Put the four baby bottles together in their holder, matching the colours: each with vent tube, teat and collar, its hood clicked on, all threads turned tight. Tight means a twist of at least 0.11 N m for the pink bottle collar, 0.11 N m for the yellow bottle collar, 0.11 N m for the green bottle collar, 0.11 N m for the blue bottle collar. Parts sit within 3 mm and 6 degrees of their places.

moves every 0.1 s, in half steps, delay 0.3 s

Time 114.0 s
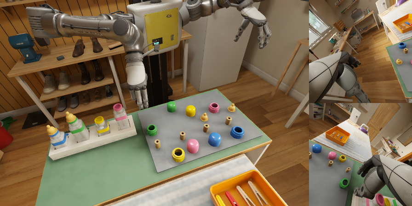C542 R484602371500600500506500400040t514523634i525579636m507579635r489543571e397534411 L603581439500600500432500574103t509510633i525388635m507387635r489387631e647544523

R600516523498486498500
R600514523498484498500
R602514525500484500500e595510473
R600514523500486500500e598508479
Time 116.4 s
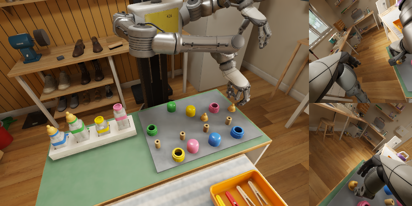C542 R581626391501600500552500415040t514523634i525579636m507579635r489543571e484553398 L603581439500600500432500574103t509510633i525388635m507387635r489387631e647544523

hold
hold
hold
R496508501
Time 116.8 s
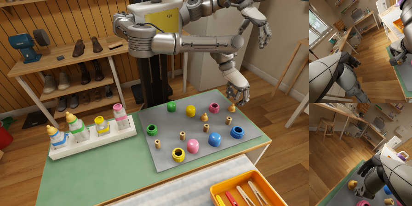C542 R581626391501600500552500415040t514523634i525579636m507579635r489543571e483553397 L603581439500600500432500574103t509510633i525388635m507387635r489387631e647544523

R496522499t500502500i500497500m500498500
R496536499t501505500i500494500m500495500
R496544499498498500500t501508500i500491500m500492500
R498540502t502510500i500494500m500490500
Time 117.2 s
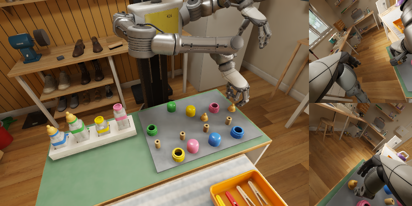C542 R580627391500600500552500415040t514523634i525579636m507579635r489543571e483553397 L603581439500600500433500574103t509510633i525388635m507387635r489387631e647544523

R498528502500500500500t501505501i500494500m500495500
R496514503t500503500i500495500m500495500
R496504501t500501499i500498499m500499499
Rt501508497i499497498m500496498r500501498
